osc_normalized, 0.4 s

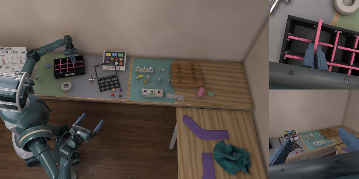R 385 -356 1344, 82 57 -7, 56 -79 24, 110. L 454 457 935, -11 -39 -92, -96 27 0, 5. Base. Camera 335 -959 2424, 25 51 -82, 89 -45 -1

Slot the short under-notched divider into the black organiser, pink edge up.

[0.000, 0.000, 0.000, 0.000, 0.000, 0.000, -1.00, 0.001, 0.008, -0.059, -0.069, 0.018, 0.002, 1.00, 0.000, 0.000, 0.000]
